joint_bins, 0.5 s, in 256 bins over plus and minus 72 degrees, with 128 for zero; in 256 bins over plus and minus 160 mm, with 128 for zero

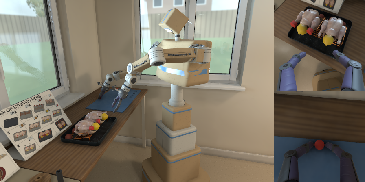R joints 31 28 7 47 -16 -51 126, 515 -591 24, 41 -30 -86, -60 -80 0, 34, tips 0 -25 146, 0 25 146. L joints 95 -5 -122 72 -48 -18 -110, 543 37 154, 54 -9 -83, -16 -99 0, 76, tips 0 47 146, 0 -46 146. Torso joints 588. Base. Camera 830 1166 659, -36 -88 -32, -92 39 -3

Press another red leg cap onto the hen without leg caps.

128 128 128 128 128 128 128 6 128 138 124 128 113 122 128 128 128 128 128 128 128 155 128 128 128 128 128 128 128 128 128 128
